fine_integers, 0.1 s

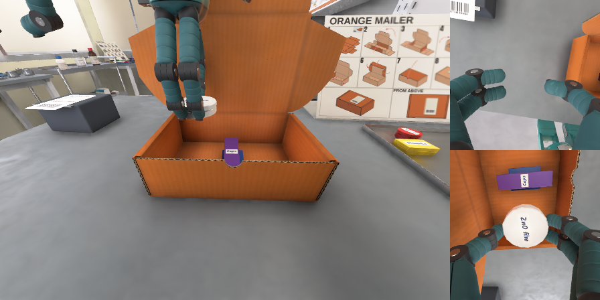R 416 43 124, 0 -1 -100, -100 4 0, 50, tips 0 -34 145, 12 34 146, -12 32 146. L 416 247 199, 26 3 -97, 1 -100 -3, 45, tips 0 32 130, 12 -30 130, -12 -30 130. Base. Head 0 34. Camera 196 0 188, 83 0 -57, 0 -100 0
41605,4316,12401,21648,-22628,118,5047,0,-3445,14513,1152,3388,14619,-1152,3238,14628,41646,24687,19866,-30856,-60,-4069,4465,0,3158,12956,1151,-3021,13023,-1151,-3012,13025,0,0,0,-14,6005

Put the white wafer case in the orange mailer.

41742,5185,12431,21699,-22670,119,3572,0,-2129,14238,1152,2303,14427,-1152,2257,14438,41650,24676,19864,-30865,-58,-4073,4508,0,3214,12895,1152,-3048,13032,-1152,-3039,13034,17,3,0,7,5989
